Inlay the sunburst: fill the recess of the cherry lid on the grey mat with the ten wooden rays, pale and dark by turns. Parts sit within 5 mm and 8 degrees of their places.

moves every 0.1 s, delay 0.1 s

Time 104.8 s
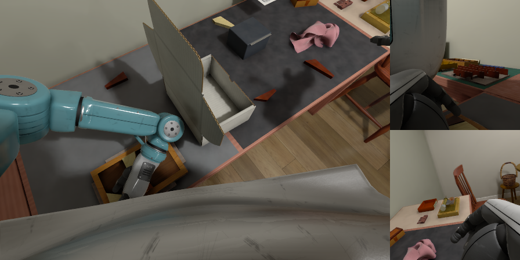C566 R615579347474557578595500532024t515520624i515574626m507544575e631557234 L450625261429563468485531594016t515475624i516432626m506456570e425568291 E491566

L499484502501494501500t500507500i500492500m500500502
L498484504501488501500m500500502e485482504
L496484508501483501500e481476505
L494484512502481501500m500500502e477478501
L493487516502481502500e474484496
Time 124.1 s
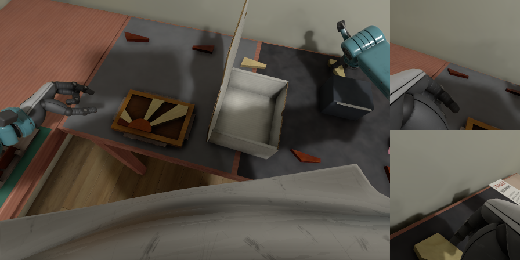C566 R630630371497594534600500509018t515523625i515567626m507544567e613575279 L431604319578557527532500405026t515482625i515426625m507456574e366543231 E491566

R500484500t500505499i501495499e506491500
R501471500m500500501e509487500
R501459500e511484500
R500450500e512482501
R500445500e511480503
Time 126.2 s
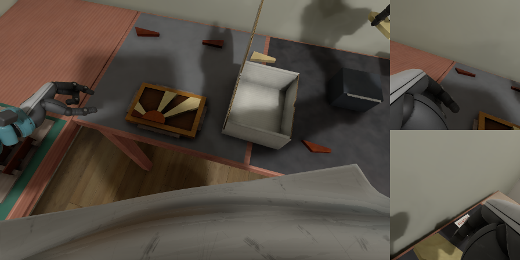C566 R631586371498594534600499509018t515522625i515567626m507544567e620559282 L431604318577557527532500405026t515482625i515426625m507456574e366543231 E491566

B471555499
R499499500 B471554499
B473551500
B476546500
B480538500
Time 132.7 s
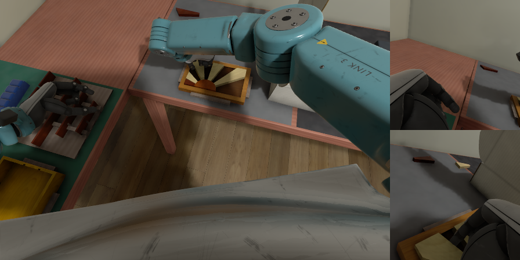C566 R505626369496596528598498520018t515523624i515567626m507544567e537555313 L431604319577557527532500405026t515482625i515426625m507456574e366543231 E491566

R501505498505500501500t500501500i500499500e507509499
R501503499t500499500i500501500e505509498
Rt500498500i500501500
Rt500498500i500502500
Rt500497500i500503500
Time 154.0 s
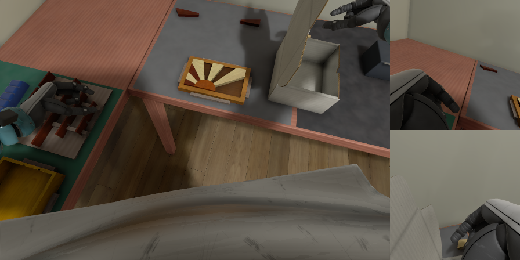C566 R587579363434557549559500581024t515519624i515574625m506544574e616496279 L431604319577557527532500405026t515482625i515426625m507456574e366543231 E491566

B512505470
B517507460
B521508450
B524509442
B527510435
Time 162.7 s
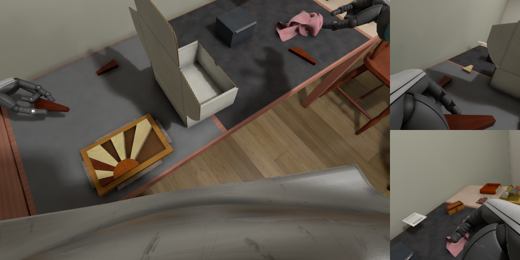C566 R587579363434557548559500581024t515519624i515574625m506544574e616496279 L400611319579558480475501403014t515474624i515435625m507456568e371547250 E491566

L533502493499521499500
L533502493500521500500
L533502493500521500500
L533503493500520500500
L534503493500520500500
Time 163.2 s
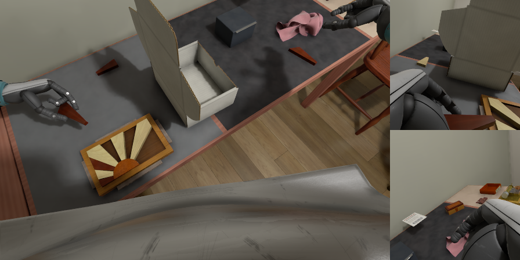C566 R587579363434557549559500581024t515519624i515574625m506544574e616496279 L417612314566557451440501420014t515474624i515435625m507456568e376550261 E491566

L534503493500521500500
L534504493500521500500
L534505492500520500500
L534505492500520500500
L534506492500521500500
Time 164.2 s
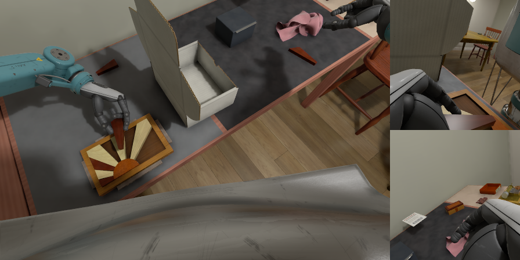C566 R587579363434557549559500581024t515519624i515574625m506544574e616496279 L448619305519557420403501478014t515474624i515435625m507456568e399556284 E491566

L507510498500507500500
hold
hold
hold
hold
L500502499503501500500
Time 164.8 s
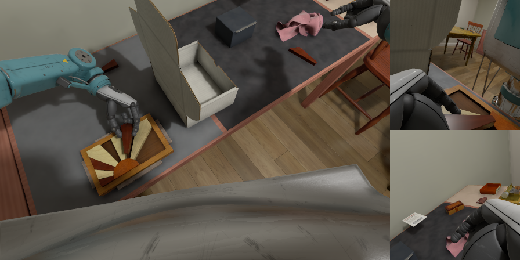C566 R587579363434557548559500581024t515519624i515574625m506544574e616496279 L452623304509557418401501490014t515474624i515435625m507456568e406559287 E491566

L500504498505502500500
L499504498
L500503498
L501502497e499497500
L501501496
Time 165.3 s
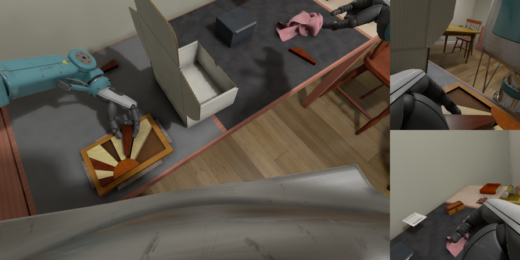C566 R587579363434557548559500581024t515519624i515574625m506544574e616496279 L452625303507561421400501492014t515474624i515435625m507456568e405559287 E491566

L501501496
L501501496t500497500i500502500
Lt500499500i500501500
Lt499501500i500499500
Lt499502500
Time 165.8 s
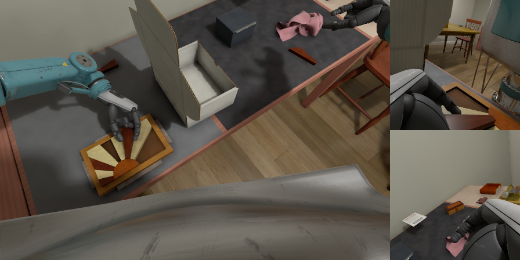C566 R587579363434557548559500581024t515519624i515574625m506544574e616496279 L452625302507561421400501492014t516474624i515434625m507456568e404558287 E491566

Lt499503500i500498500
hold
hold
hold
Lt499502500
hold
Lt499502500
Lt499502500
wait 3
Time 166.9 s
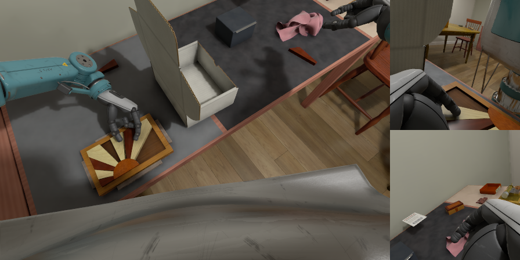C566 R587579363434557548559500581024t515519624i515574625m506544574e616496279 L452625301507561421400501492018t516477624i515432625m507456568e404558286 E491566

Lt498502500i500500499
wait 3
Lt498501500
L500499500i500500501
L500496500
L500492500
L500487500t500499500i500499500m500500502
L499484501500497500500t501499500i500498500
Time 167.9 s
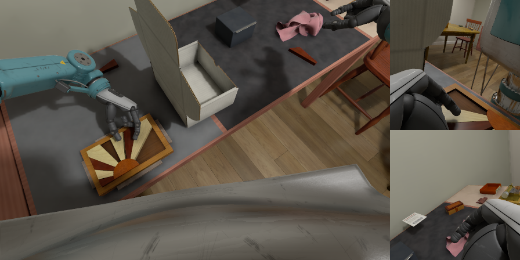C566 R587579363434557548559500581024t515519624i515574625m506544574e616496279 L452623301507561421400501492019t514478624i515431625m507456568e403557286 E491566

L497482503500490500500m500499503
L493483507500485500500m500500502
L489484513500482500500m500500502
L486487517499480499500m500500502
L485490519499480499500m500500502
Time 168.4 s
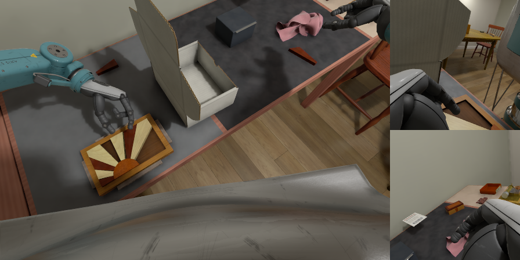C566 R587579363434557548559500581024t515519624i515574625m506544574e616496279 L449614306525561424405501470019t515477624i515429625m507456572e393551282 E491566

L484493520499480500500
L484495520500480500500m500500502
L484497520500480500500
L485498520500480499500
L485499520500480499500
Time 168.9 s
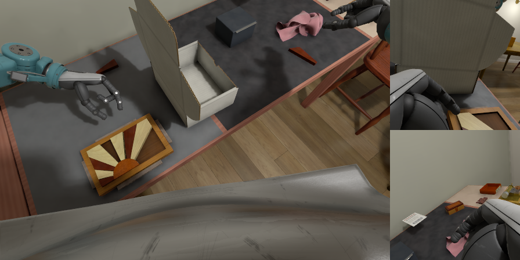C566 R587579363434557548559500581024t515519624i515574625m506544574e616496279 L442611318553560440424501435019t515477624i515429625m507456574e384549273 E491566

L484500520499480500500
L484500519499480500500
L485501519500480500500
L485501519500481499500
L485501519500481499500
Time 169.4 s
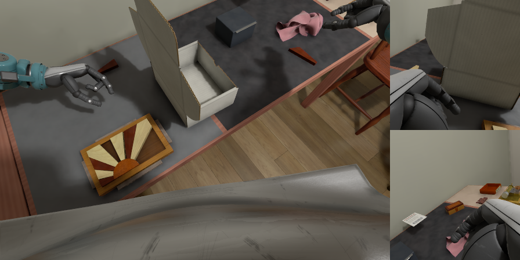C566 R587579363434557548559500581024t515519624i515574625m506544574e616496279 L434611329571559461452501412019t515477624i515429625m507456574e379550266 E491566

L485502520500480500500
L486502519500480500500
L486502519500480500500
L486502519500480499500
L486503519500480499500
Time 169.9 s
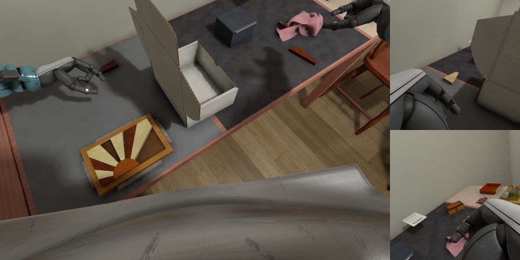C566 R587579363434557548559500581024t515519624i515574625m506544574e616496279 L428612339580558486482501402019t515477624i515429625m507456574e377550262 E491566

L487504519500480500500
L487504519500480500500
L486504519500480499500
L486505519501480499500
L488505518501480500500
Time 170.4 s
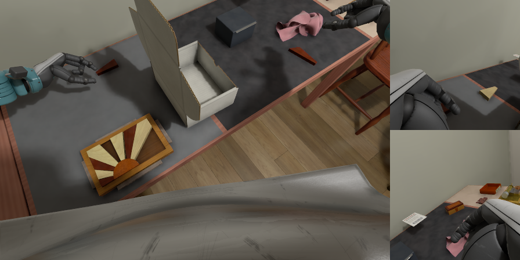C566 R587579363434557548559500581024t515519624i515574625m506544574e616496279 L420614351580557518522501402019t515477624i515429625m507456574e375553257 E491566

L489506518500480500500
L488507519500480500500
L489509518501480500500
L490512517501480500500
L492514513500482499500
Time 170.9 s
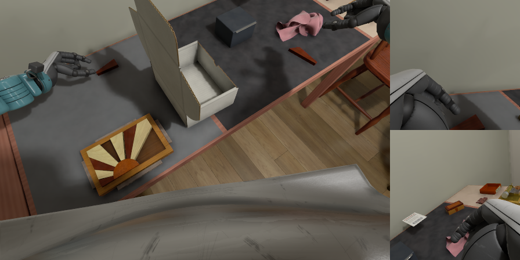C566 R587579363434557548559500581024t515519624i515574625m506544574e616496279 L414618361570556543552501414019t515477624i515429625m507456574e377560256 E491566

L495514508500485499500
L497511504500490500500
hold
hold
hold
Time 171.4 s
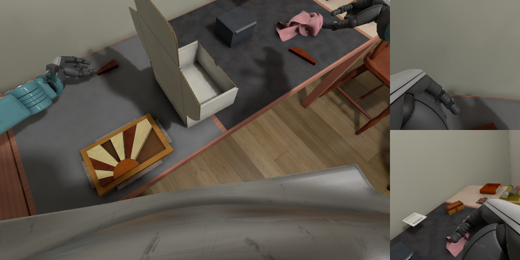C566 R587579363434557548559500581024t515519624i515574625m506544574e616496279 L411623364562556555567501425019t515477624i515429625m507456574e382571254 E491566

hold
L507504505
L514509511
L517512515
L517513515
L514512512
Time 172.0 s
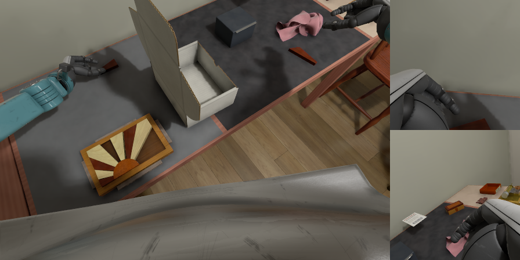C566 R587579363434557548559500581024t515519624i515574625m506544574e616496279 L417626369562556555566500425019t515477624i515429625m507456574e386574258 E491566

L510511509
L506509506
L504507503
hold
hold
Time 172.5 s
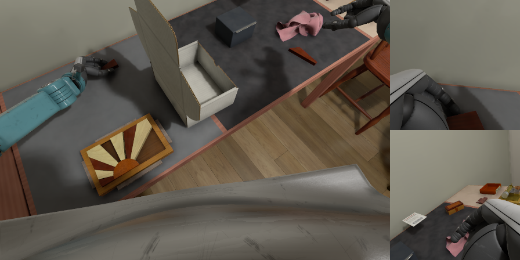C566 R587579363434557548559500581024t515519624i515574625m506544574e616496279 L421631373562556555566500425019t515477624i515429625m507456574e393578262 E491566

Lt500499501i500503500
Lt500497500i500505500
Lt500496500
Lt499495500i500505500
Li500505500
Lt499496500i500501500
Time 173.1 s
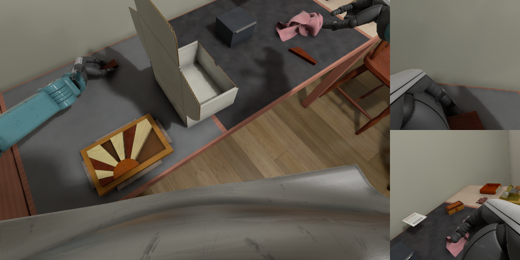C566 R587579363434557548559500581024t515519624i515574625m506544574e616496279 L421631373562556555566501425013t516474624i515434626m507456574e393578262 E491566

Lt499497499i500503499m500500499
Lt500495498i501505498m500500497
hold
Lt499496499i500505499m500500497
Lm500500497
Lm500500497
L500500500
L500498500
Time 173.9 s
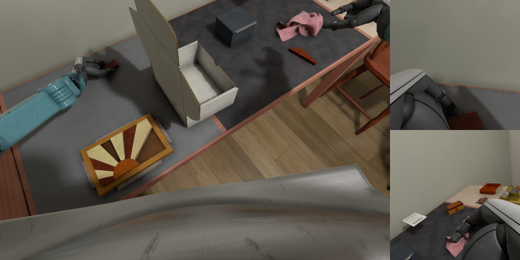C566 R587579363434557549559500581024t515519624i515574625m506544574e616496279 L421631373562556555566501425012t516473624i515436625m507456569e393579262 E491566

L500495500
L500489500
L499484500501499500500
L496475499501494500500
L490469498500488500500e487490492
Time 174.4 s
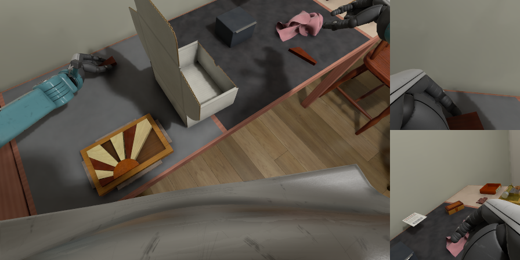C566 R587579363434557548559500581024t515519624i515574625m506544574e616496279 L421626372561556556568501426012t515473624i515436625m507456569e391577262 E491566

L479470495500483500500e487490490
L467476493500481500500
L459484492500481500500
L459493492500482500500t501495499
L467503494500484500500
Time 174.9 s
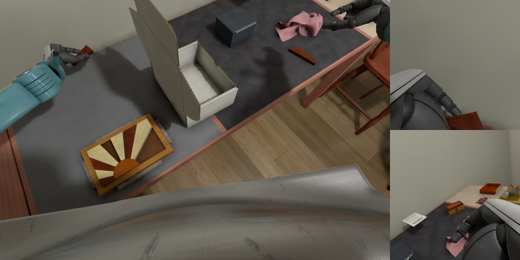C566 R587579363434557548559500581024t515519624i515574625m506544574e616496279 L403614370538556573588501453012t515473624i515436625m507456569e384573255 E491566

L478509496500488500500
L490508498500493500500
hold
L500500500
hold
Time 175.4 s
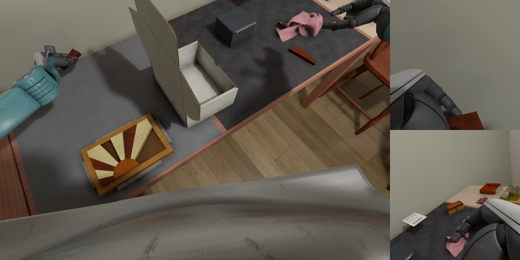C566 R587579363434557548559500581024t515519624i515574625m506544574e616496279 L396616369529556577593501464012t515473624i515436625m507456569e386576255 E491566

hold
B499498502
B498491507
B496480514
B493470521
B491461528
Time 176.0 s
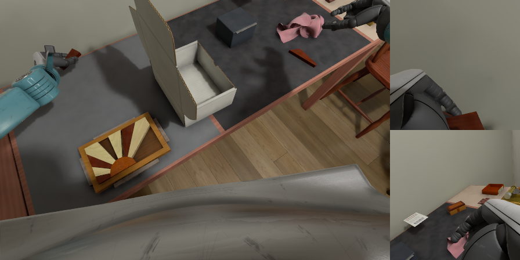C566 R587579363434557549559500581024t515519624i515574625m506544574e616496279 L396617369530556577593501464012t515473624i515436625m507456569e386575254 E491566

B490453534
B489446538
L501500501 B489440542
B488436545
B487435547
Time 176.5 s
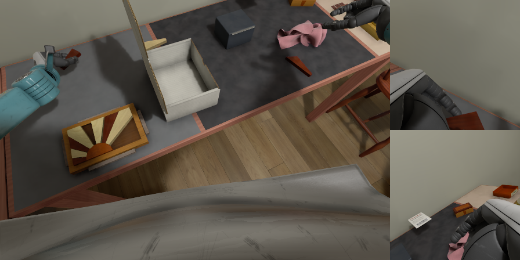C566 R587579363434557549559500581024t515519624i515574625m506544574e616496279 L396616369529556577593501464012t515473624i515436625m507456569e386576255 E491566

B487435547
B488436546
B489438544
B489443541
B490449536
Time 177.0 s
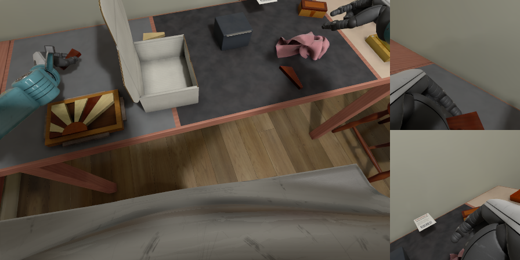C566 R587579363434557548559500581024t515519624i515574625m506544574e613496277 L396616369529556577593501464012t515473624i515436625m507456569e383576257 E491566

B491457531
B493466525
B494475518
B496485511
B499494504
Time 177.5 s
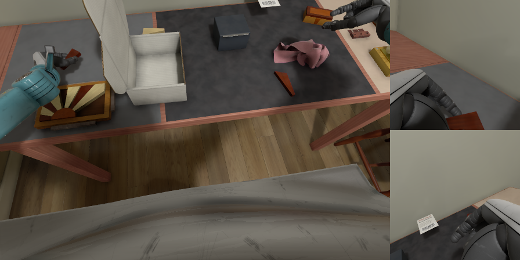C566 R587579363434557548559500581024t515519624i515574625m506544574e615496278 L396616369529556577593501464012t515473624i515436625m507456569e384576255 E491566

hold
hold
hold
hold
hold
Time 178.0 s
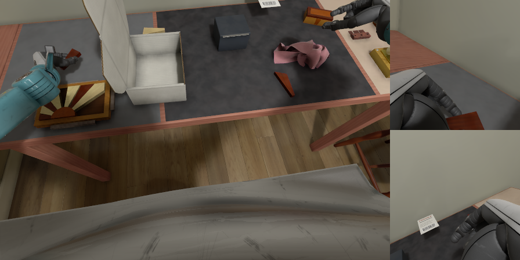C566 R587579363434557549559500581024t515519624i515574625m506544574e616496279 L396616369529556577593501464012t515473624i515436625m507456569e386576255 E491566

hold
L499501495500496500500
L498501488500492500500
L498502482500487499500
L496503478500484499500
L497504476500483500500
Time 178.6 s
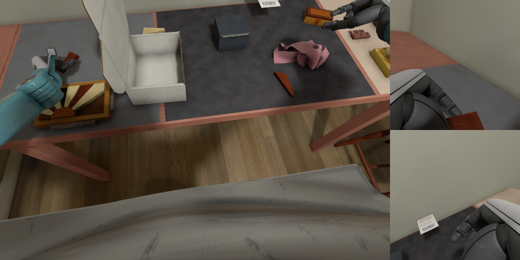C566 R587579363434557548559500581024t515519624i515574625m506544574e616496279 L395617364521556580597501474012t515473624i515436625m507456569e386577253 E491566

L496504475500482500500
L497504476501481500500
L497505476501481500500t502495499e514518494
L497507477500482499500t502494499m500500499e518521493
L496508478500483499500e521521493
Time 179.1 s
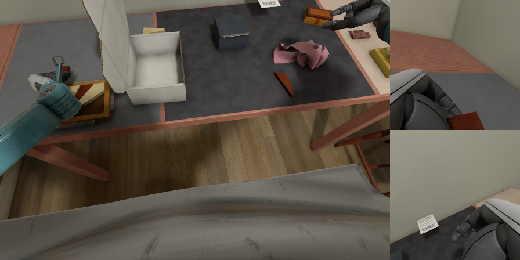C566 R587579363434557549559500581024t515519624i515574625m506544574e616496279 L392619352495555583600500506012t516473624i515436625m507456569e390584249 E491566

L497509484500486500500m500500498e520517496
L498510490500489500500t500494499i501505499e517513500
L499507496500494500500t500496499i501504499
Lm499500501
hold
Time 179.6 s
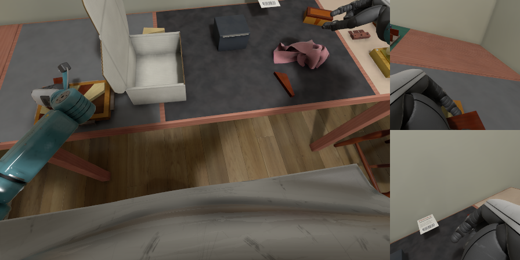C566 R587579363434557549559500581024t515519624i515574625m506544574e616496279 L390623344477555580596499528012t517472624i515436625m507456567e399592247 E491566

Li500504499m500500501
hold
L501502499503500502500
L501504497507501504500e507509489
L501506497508502504500e510511486
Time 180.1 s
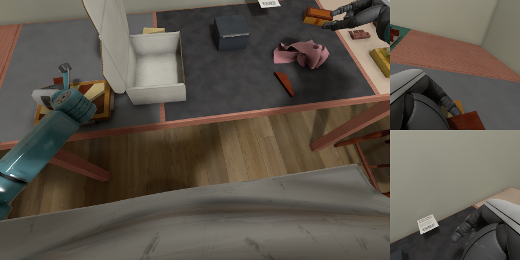C566 R587579363434557548559500581024t515519624i515574625m506544574e616496279 L390623344476554581596499528012t517473624i515436625m507456568e399593247 E491566

L500505499e508508490
L502503500e507506496
L504501501e508505498
L504500501e507504499
hold
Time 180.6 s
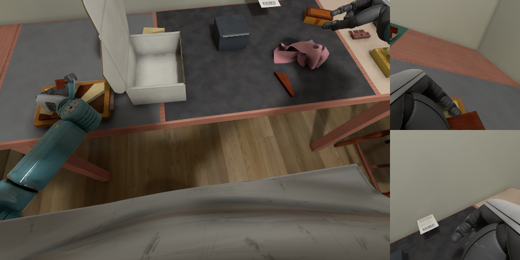C566 R587579363434557548559500581024t515519624i515574625m506544574e616496279 L391625344476547585596501527012t517473624i515436625m507456568e404597243 E491566

L500501497499500500500t499496499
L499500493497500499500
L499499490496500499500
L500499490
L502501491
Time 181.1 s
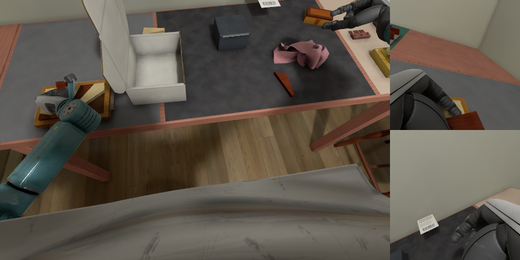C566 R587579363434557548559500581024t515519624i515574625m506544574e616496279 L392625341477550583596501527012t516473624i515436625m507456568e403597241 E491566

L502502493
L501501496t500498500i500502500
Lt500499500i500501500
Lt500501500i500499500
Lt500502500i500498500
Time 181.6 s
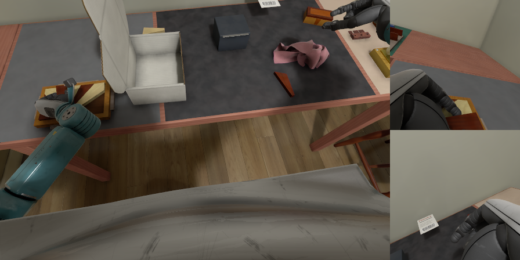C566 R587579363434557548559500581024t515519624i515574625m506544574e616496279 L392626338477551583596501527013t516473624i515435626m507456568e403597239 E491566

Lt500503500i500498500
Lt500502500
Li500498500m500500501
hold
hold
hold
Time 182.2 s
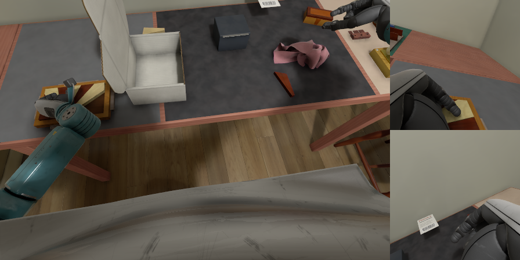C566 R587579363434557548559500581024t515519624i515574625m506544574e616496279 L392626338477551583596501527017t515476624i515431626m507456569e403597239 E491566

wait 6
L500497500
L500494500
L500489500t500499500m500500502
L499484499499501499500
L494474497497503499500m500500502
L488465494494506499500m500500502e474483494
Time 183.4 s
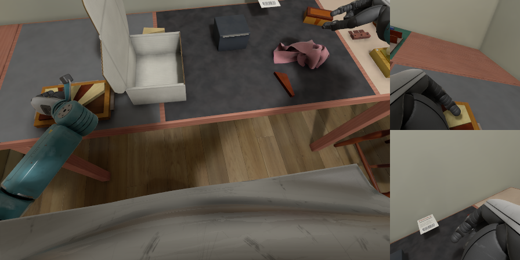C566 R587579363434557548559500581024t515519624i515574625m506544574e616496279 L392621338477551583597501526017t515475624i515431626m507456570e402597238 E491566

L482457491492508498500t500501500m499500502e465475492
L478453489491509498500m499500502e463470490
L476452487491509499500m500500502e464466489
L475452487491509499500m500500502e465462489
L475453487490510499500e467458488
